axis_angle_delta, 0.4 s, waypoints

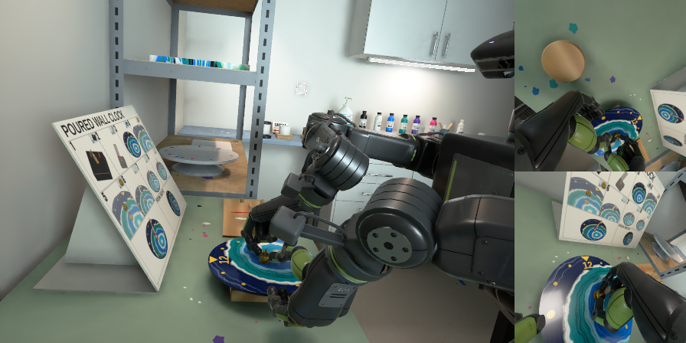R 500 48 885, 2 2 -100, 73 -69 0, 8, tips 16 31 106, 18 62 108, 6 45 63, -10 43 56, -22 42 51. L 495 169 926, 24 -94 -25, -10 -28 95, 35, tips 15 -23 124, 21 -72 125, 4 -74 126, -12 -76 122, -27 -80 110. Base. Camera 590 604 1181, -11 -97 -24, -99 9 9

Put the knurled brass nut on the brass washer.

right position: 0.0 -0.1 0.0; rotation: -0.43 0.05 0.90 0.2; gripper: 1.9; thumb: 0.0 -0.8 0.1; index: -0.1 0.8 0.0; middle: 0.0 -0.1 0.6; ring: 0.0 -0.3 0.4; little: 0.0 -0.1 0.3
left position: 0.0 0.0 0.0; rotation: 0.95 -0.29 0.14 0.1; gripper: 3.5; thumb: 0.0 0.0 0.0; index: 0.0 0.0 0.0; middle: 0.0 0.0 0.0; ring: 0.0 0.0 0.0; little: 0.0 0.0 0.0
